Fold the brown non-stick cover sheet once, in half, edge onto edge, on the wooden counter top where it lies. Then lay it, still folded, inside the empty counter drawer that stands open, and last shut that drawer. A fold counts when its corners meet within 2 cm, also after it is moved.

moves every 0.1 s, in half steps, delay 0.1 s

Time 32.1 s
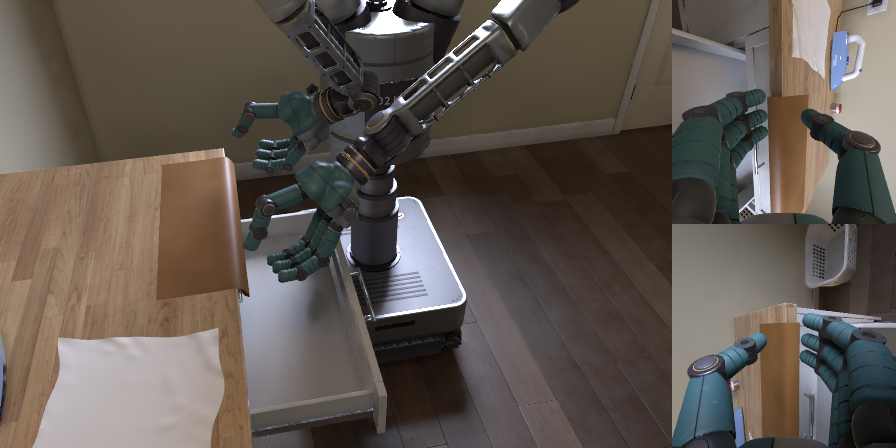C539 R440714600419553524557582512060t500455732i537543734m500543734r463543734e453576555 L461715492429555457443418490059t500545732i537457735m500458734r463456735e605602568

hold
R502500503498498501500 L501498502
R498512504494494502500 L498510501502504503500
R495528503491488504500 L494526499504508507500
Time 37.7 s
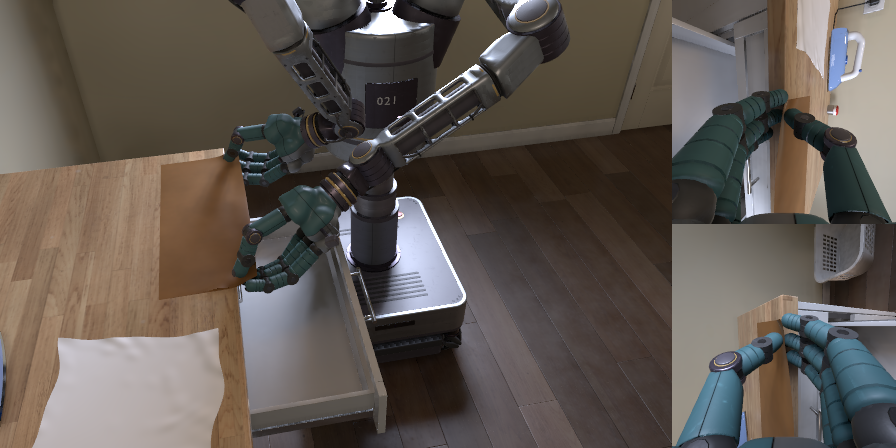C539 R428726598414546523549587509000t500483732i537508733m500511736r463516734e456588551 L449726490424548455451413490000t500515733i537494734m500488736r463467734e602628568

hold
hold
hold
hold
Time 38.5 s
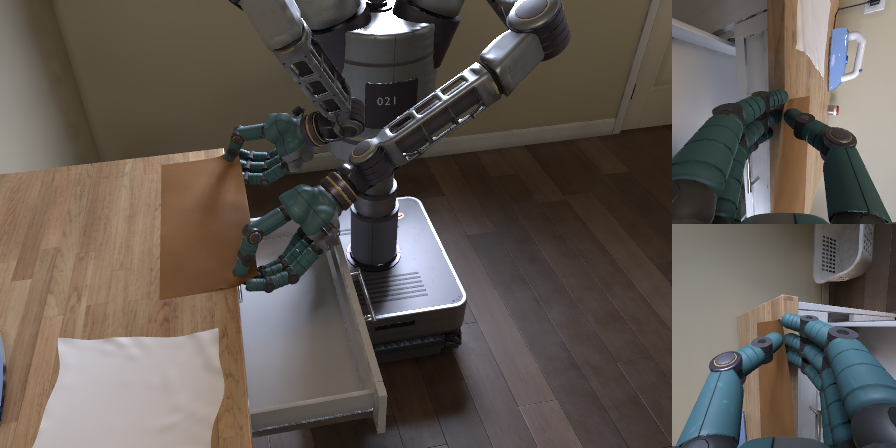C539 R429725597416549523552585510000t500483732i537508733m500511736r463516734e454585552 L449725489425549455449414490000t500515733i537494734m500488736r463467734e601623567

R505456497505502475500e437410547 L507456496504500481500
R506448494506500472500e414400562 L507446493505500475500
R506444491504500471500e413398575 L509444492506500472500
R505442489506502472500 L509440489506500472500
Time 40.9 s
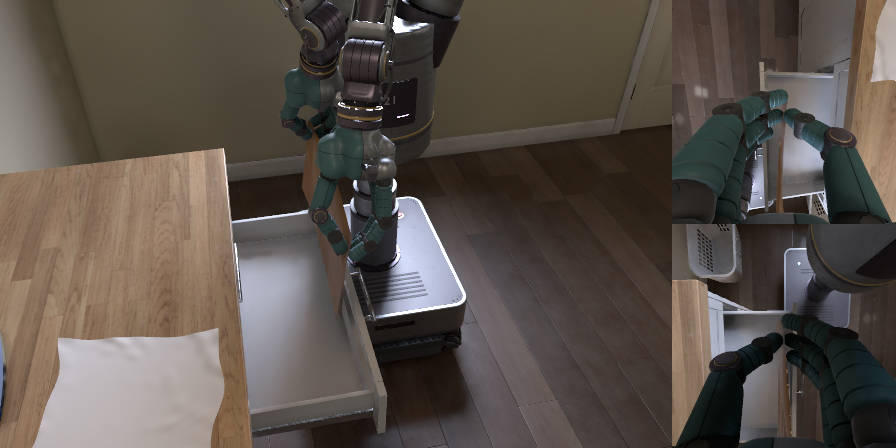C539 R485704593492592539598501519000t500483732i537508734m500511736r463516734e427538589 L506704485492594468403485482000t500515733i537494734m500488736r463467734e535547594

R573536516 L573536516503500493500
R568538515500500493500e518550447 L569538514503500493500
R562540514499500491500 L562540514503498493500
R551544512499502491500 L551544512501498494500
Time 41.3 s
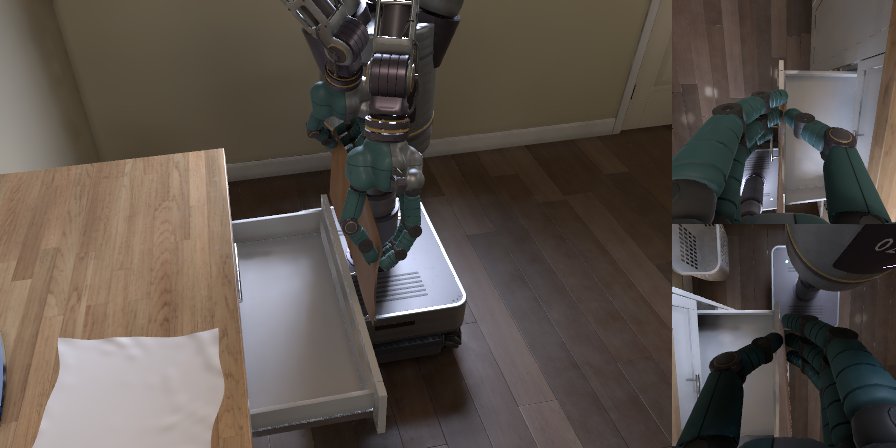C539 R499713596495592540598497519000t500483732i537508734m500511736r463516734e433548577 L520713488496595469402490482000t500515733i537494734m500488736r463467734e539549591

R543546510500502493500 L541546511501500494500
R533550507500500493500 L532548508501500494500
R521552506500500493500 L521552506501500494500
R508556504499500491500 L508556504499500496500
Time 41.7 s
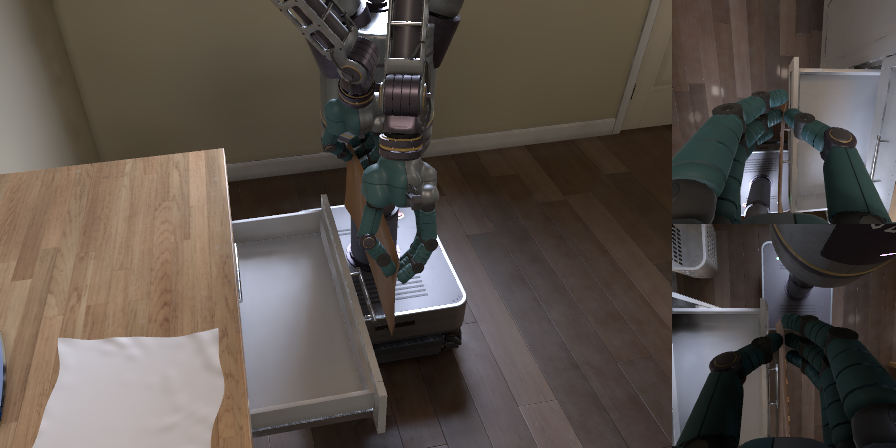C539 R506724597499591541598493519000t500483732i537508734m500511736r463516734e437559568 L527724489499596471402493482000t500515733i537494734m500488736r463467734e539555586

R499554503 L499554503499500496500
R496550501498502494500e486548483 L498548504499498496500
R496540501e484540487 L497538502
R497526502498500497500 L497526502499500498500
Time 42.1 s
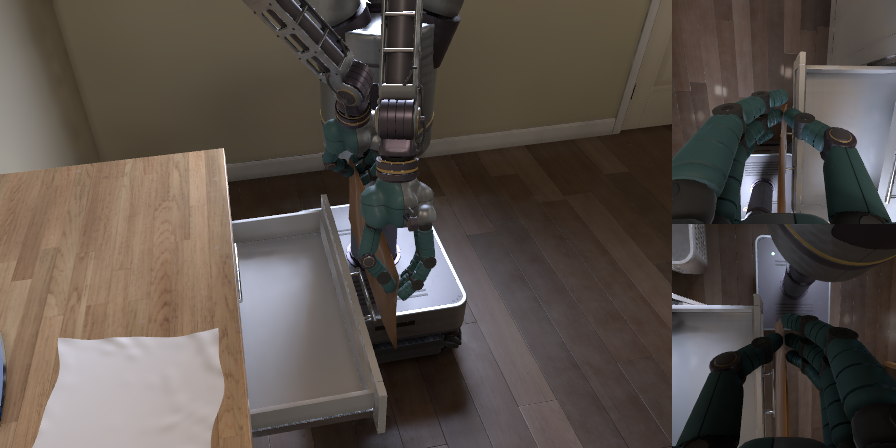C539 R506736597503591542598489518000t500483732i537508734m500511736r463516734e435569563 L527736489502596471402496481000t500515733i537494734m500488736r463467734e534564583

R501512502 L501512502
R501504502 L502504503
hold
hold
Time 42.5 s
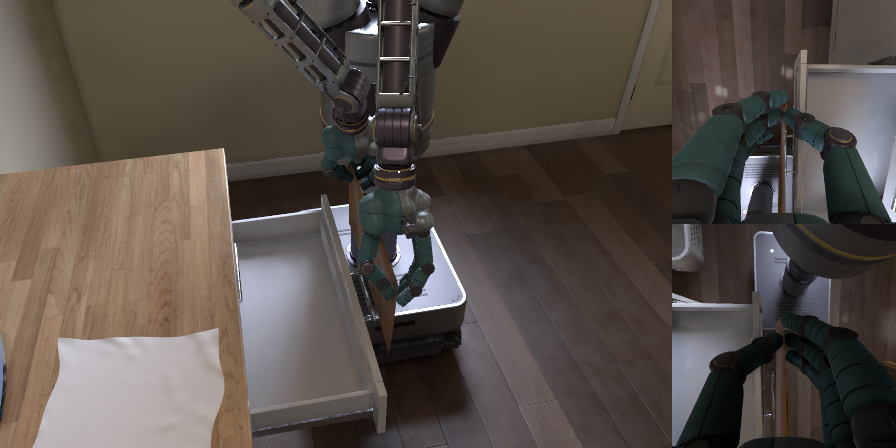C539 R506738597503591541598488518000t500483732i537508734m500511736r463516734e435570563 L527738489502596470402496481000t500515733i537494734m500488736r463467734e533566583

hold
hold
hold
hold
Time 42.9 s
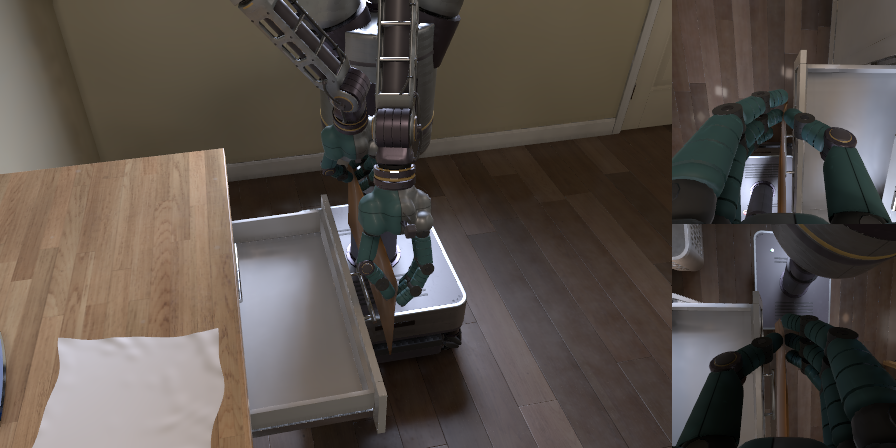C539 R506738597503591541598488518000t500483732i537508734m500511736r463516734e435570563 L526738489502595470402496481000t500515733i537494734m500488736r463467734e533566583

hold
hold
hold
hold
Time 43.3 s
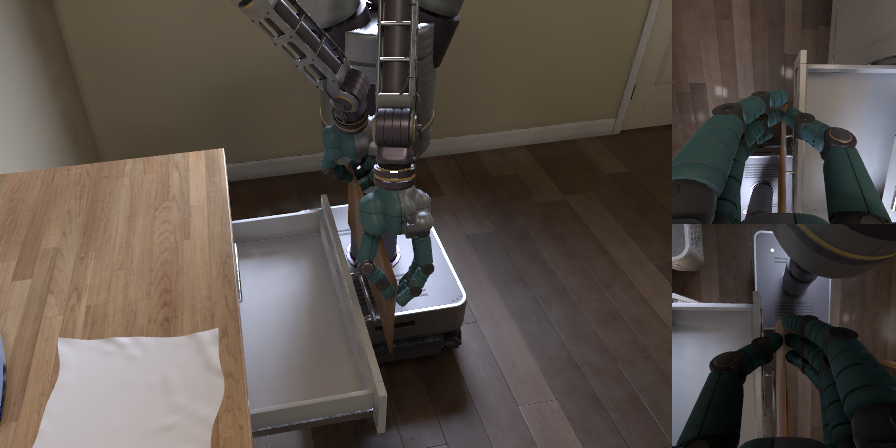C539 R506738597503591541598488518000t500483732i537508734m500511736r463516734e435570563 L526738489502595470402496481000t500515733i537494734m500488736r463467734e533566583

hold
hold
hold
hold
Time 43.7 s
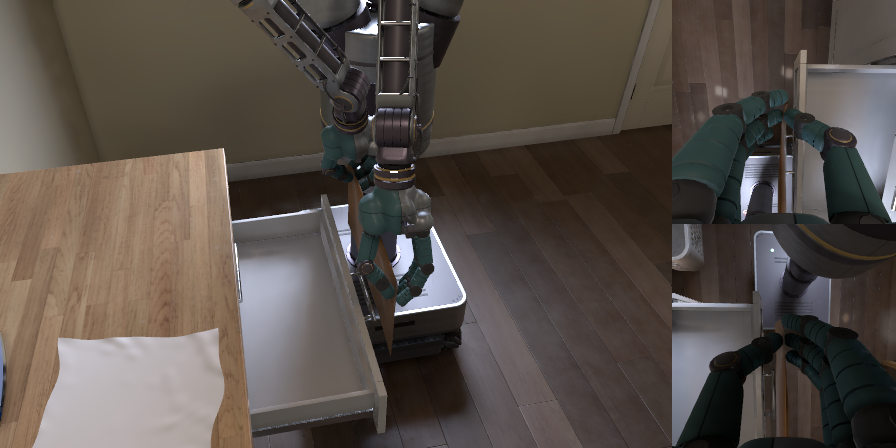C539 R506738597503591541598488518000t500483732i537508734m500511736r463516734e435570563 L526738489502595470402496481000t500515733i537494734m500488736r463467734e533566583

hold
hold
hold
R494500502 L496498501
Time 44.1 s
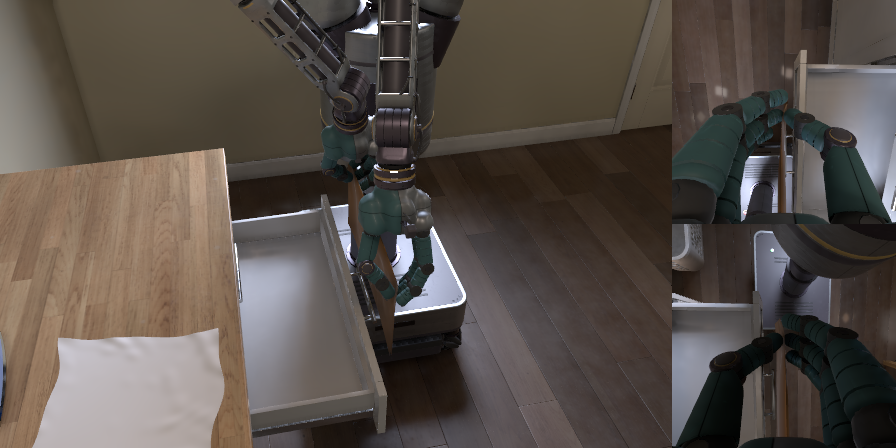C539 R506738597503591541598488518000t500483732i537508734m500511736r463516734e435570563 L526738489502595470402496481000t500515733i537494734m500488736r463467734e533566583

R486504500501500497500 L486502500501500497500
R472510497 L472510497
R458516494499500496500 L458514494499500496500
R448522494499500496500 L451522494499500496500e453548502
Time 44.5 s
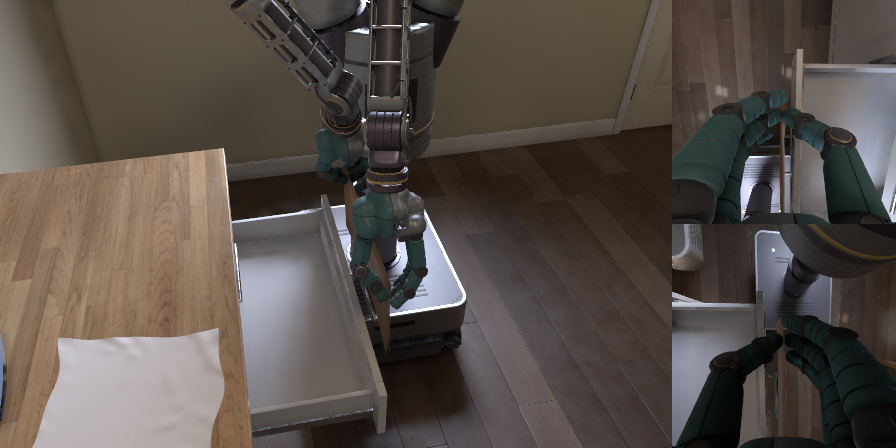C539 R500741596505591541597486519000t500483732i537508734m500511736r463516734e429572565 L521741488504596471402498481000t500515733i537494734m500488736r463467734e526571584

R442526493 L442526493499500496500
R443530490499500498500 L444530492
R446534491 L444532492
R446536491 L447534492
